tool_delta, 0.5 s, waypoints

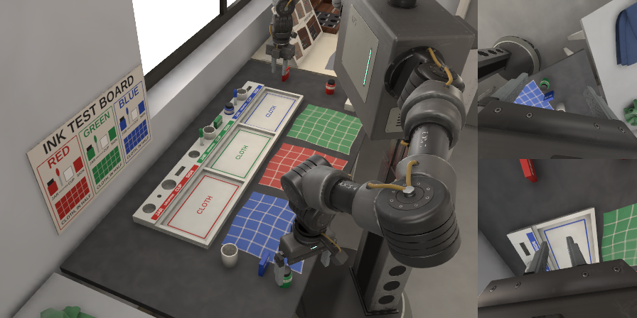R 171 948 1685, 0 100 0, 88 0 -47, 36. L 146 853 615, 0 100 0, -91 0 -43, 110. Base. Camera 1075, 0 65 76, 100 0 0

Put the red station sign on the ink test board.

R640472514500501502500 L500500500 B500500500
